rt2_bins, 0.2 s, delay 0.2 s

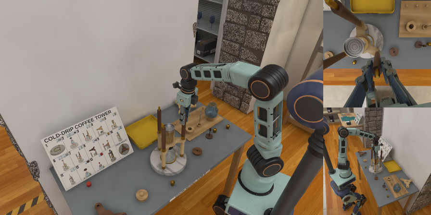R 433 -85 1070, 5 -1 -100, -7 -100 0, 21. Base. Camera 62 721 1846, 42 -66 -62, -85 -53 -1

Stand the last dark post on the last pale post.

0 128 128 128 128 128 128 193 128 128 128
